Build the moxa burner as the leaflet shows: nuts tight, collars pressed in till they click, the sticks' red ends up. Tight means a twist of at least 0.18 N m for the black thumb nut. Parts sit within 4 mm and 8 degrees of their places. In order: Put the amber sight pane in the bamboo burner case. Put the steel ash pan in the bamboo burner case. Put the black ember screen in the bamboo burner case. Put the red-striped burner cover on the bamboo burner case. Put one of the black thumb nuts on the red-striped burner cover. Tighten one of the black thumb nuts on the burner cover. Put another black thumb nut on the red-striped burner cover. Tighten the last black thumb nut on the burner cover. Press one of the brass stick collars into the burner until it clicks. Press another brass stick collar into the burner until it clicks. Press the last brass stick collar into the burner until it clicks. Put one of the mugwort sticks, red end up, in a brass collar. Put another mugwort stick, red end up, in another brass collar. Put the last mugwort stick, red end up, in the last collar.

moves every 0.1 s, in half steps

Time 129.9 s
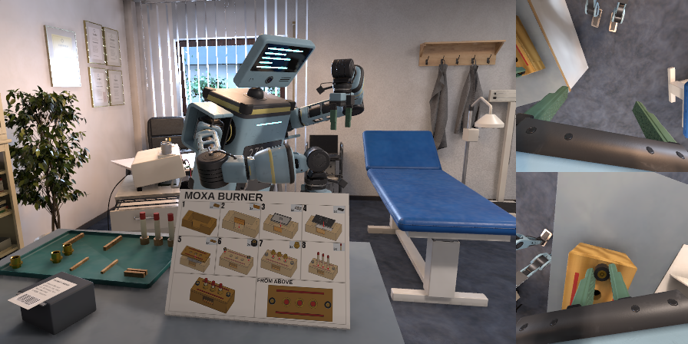C512 R543606527500600499524499403024e466559531 L578539611500600500562500578110e604517676

R500500500501602498500
R500500500501602498500
R500500500500604500500
R500500500500604500500
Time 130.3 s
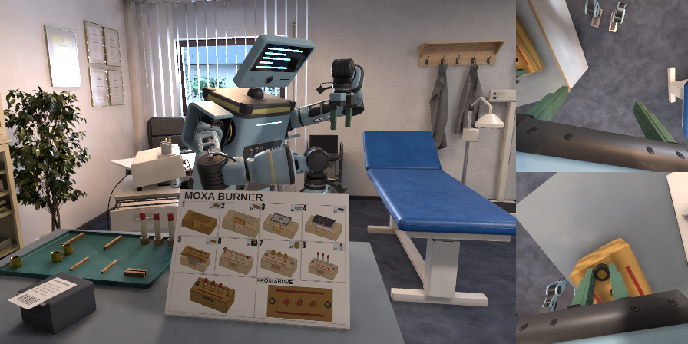C512 R543606527500600500449500414024e466561531 L578539611500600500562500578110e604517676

R500500500500602500500
R500500500500602500500
R500500500500602500500
R500500500500602500500
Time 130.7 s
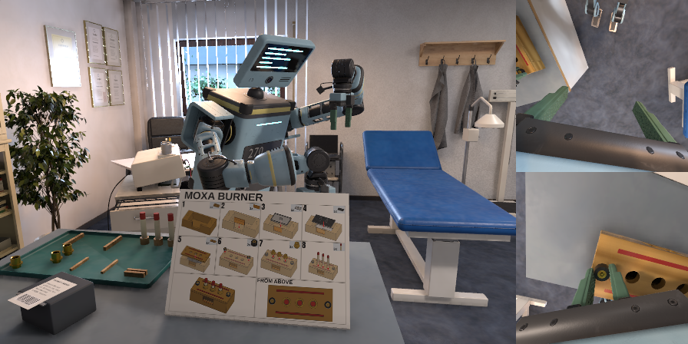C512 R543606527500600500403500474024e466564532 L578539611500600500562500578110e604517676

R500500500500602500500
R500500500500604500500e499506502
R500500500500604500500
R500500500498602499500
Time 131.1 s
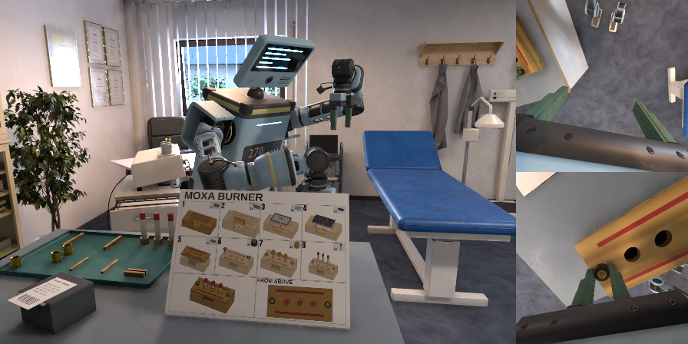C512 R543606527500600500413500550024e467566533 L578539611500600500562500578110e604517675

R500498500498602499500
R500498500500602500500
R500498500500596500500
R500498500500560500500
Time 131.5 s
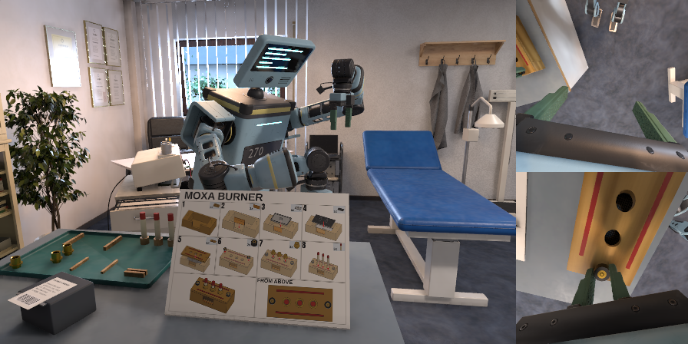C512 R543606527500600500467500595024e467569534 L578539611500600500562500578110e604517675

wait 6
R500496500
hold
hold
R500496500500458500510
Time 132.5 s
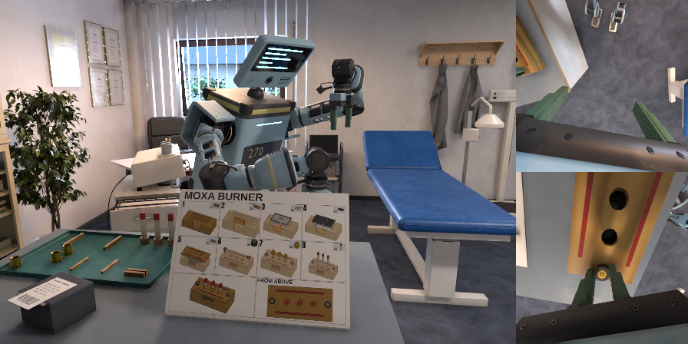C512 R543606527500600500471500596024e467569534 L578539611500600501562500578110e604517675

R500496500500414500509
R499498502500398500500
R499502502500398500500
R500502500500398500500
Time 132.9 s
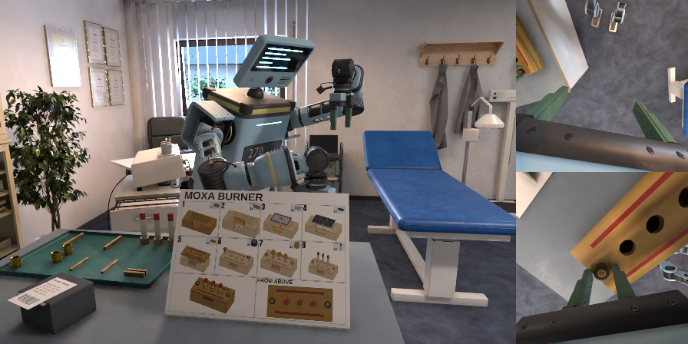C512 R543606527500600500416500554033e467566533 L578539611500600500562500578110e604517675

R500500500500398500500
R500500500500398500500
R500500500500398500500
R498500499500398500500
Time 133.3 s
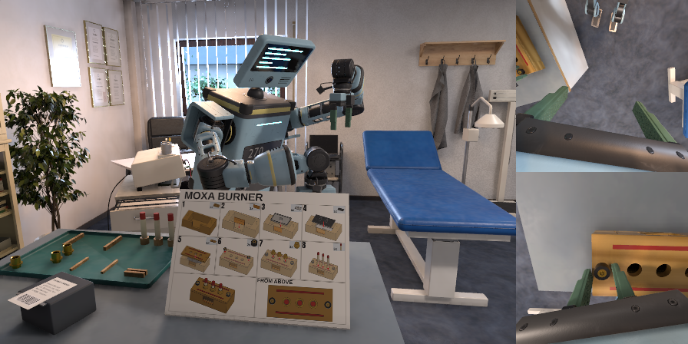C512 R543606527500600500402500479033e466564532 L578539611500600500562500578110e604517675

R498500499500398500500
R500500500500398500500
R502500501500398500500
R500500500500398500500
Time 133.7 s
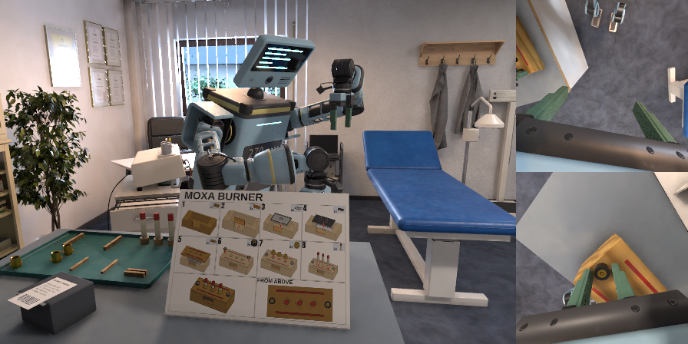C512 R543606527501600500445500417033e466561531 L578539611500600500562500578110e604517675

R500500500500398500500
R500500500500398500500
R500500500500396500500
R500498500500396500500
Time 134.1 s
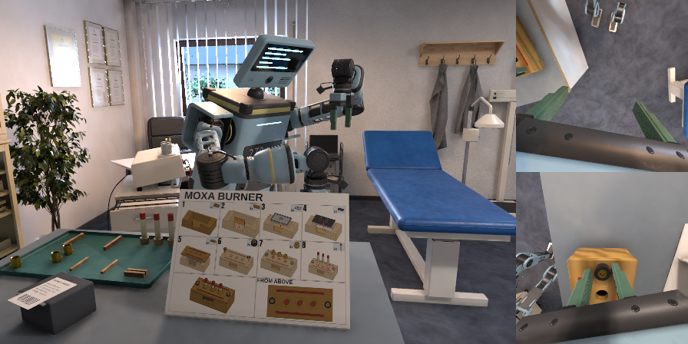C512 R543606527501600500520500402033e465560531 L578539611500600500562500578110e604517675

R500500500500398500500
R500500500500398500500
R500500500500398500500
R500500500500398500500
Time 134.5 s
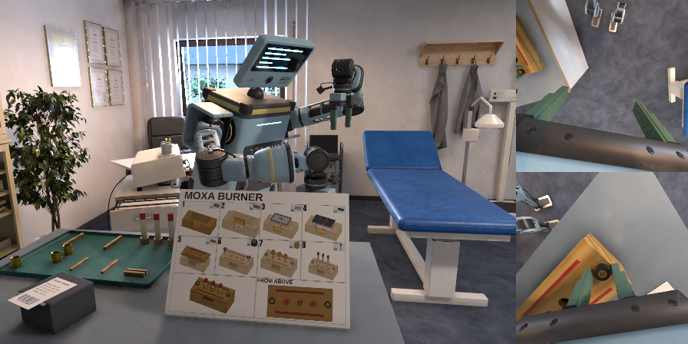C512 R543606527501600500583499444033e465558530 L578539611500600500562500578110e604517675

R500500500500398500500
R500500500500396500500
R500500500500410500479
R500500500500484500500
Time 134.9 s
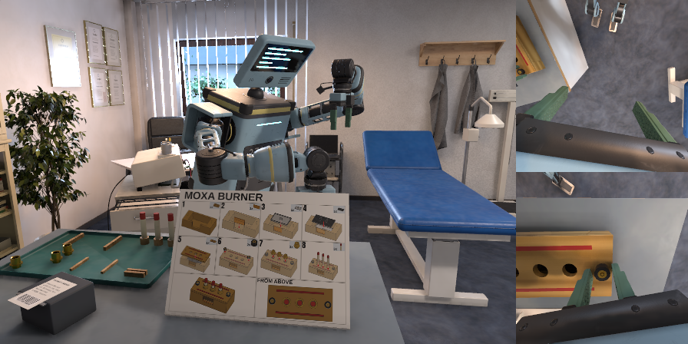C512 R543606527501600500599499514031e465556530 L578539611500600500562500578110e604517675

R500500500500560500500
R500500500500596500500
R500500500500602500500
R500500500500602500500
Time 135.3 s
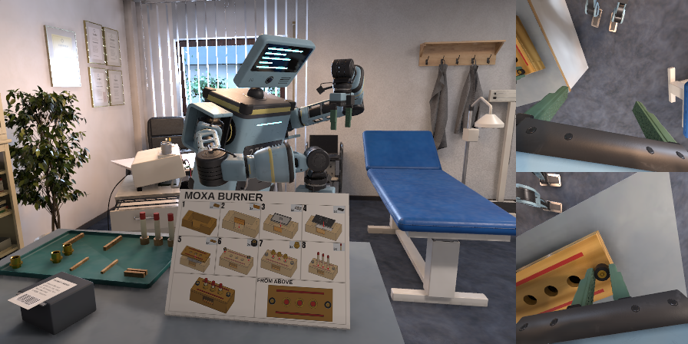C512 R543606527501600500590499457024e465558530 L578539611500600500562500578110e604517675

R500500500500602500500
R500500500500602500500e500500500
R500500500500602500500
R500500500500602500500
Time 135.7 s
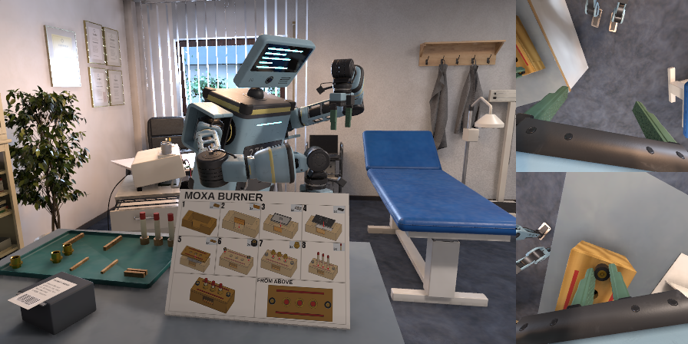C512 R543606527500600499534499406024e466559530 L578539611500600500562500578110e604517675

R500500500500602500500
R499500502501602498500
R499500502501602498500
R499500502500602500500
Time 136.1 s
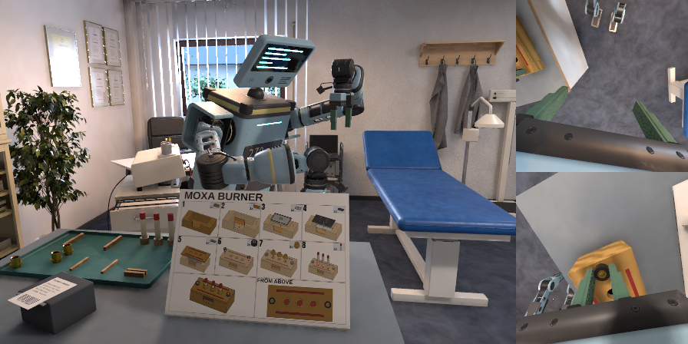C512 R543606527501600499459500409024e466561531 L578539611500600500562500578110e604517675

R499500502500602500500
R499500502500602500500
R499500502501602498500
R499500502501602498500
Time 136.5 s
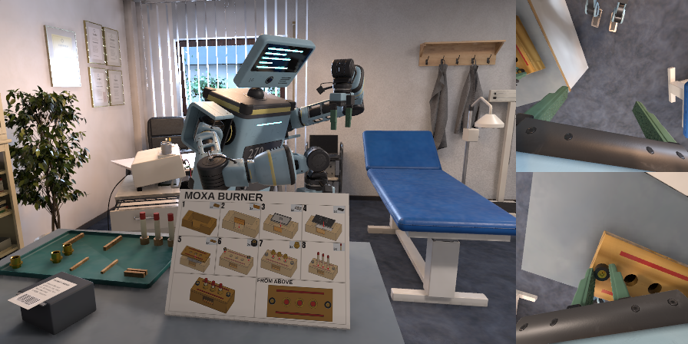C512 R543606527500600500407500464024e466563532 L578539611500600500562500578110e604517675

R500500500500594500500
R500500500500558500500
R500500500500520500500
hold
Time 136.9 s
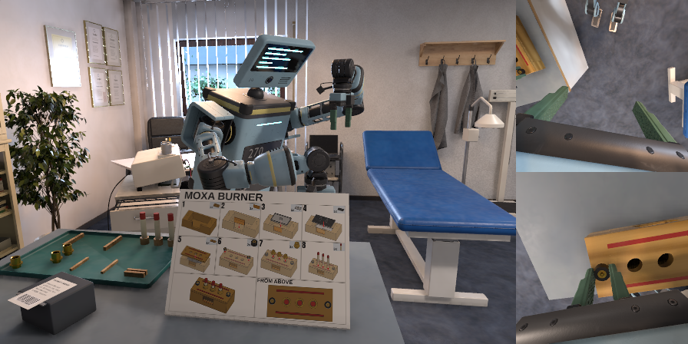C512 R543606527500600500400500508024e466565532 L578539611500600500562500578110e604517675

hold
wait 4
R500502500500542500500
R500502500500578500500
R500502500500558500500
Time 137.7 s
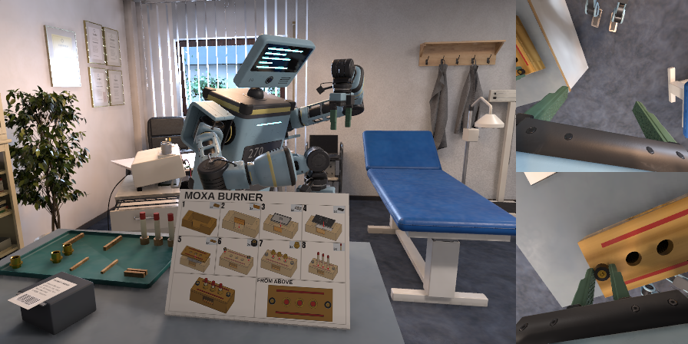C512 R543606527500600500407500536024e467566533 L578539611500600500562500578110e604517675

R500500500500520500500
hold
hold
R500500500500540500500
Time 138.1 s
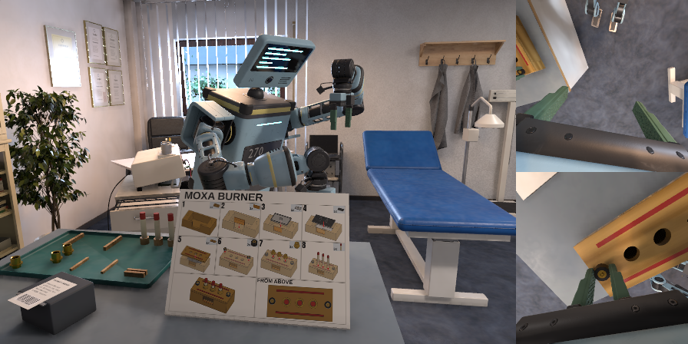C512 R543606527500600500410500545024e467566533 L578539611500600500562500578110e604517675

R500500500500572500500
R500500500500552500500
hold
hold
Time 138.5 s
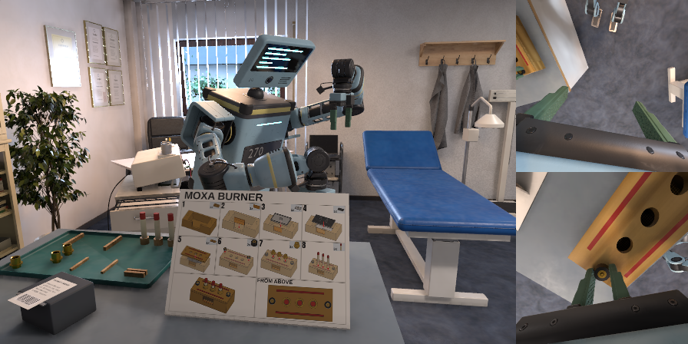C512 R542606527500600500430500572024e467567533 L578539611500600500562500578110e604517675

hold
R500500500498502499511
hold
hold
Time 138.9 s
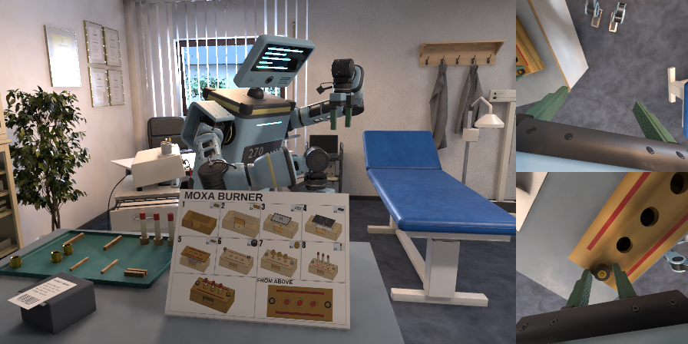C512 R542606527500600499431501572035e467567533 L578539611500600500562500578110e604517675

hold
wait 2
R494482501
R483466500e482470487
R450464501e450460481
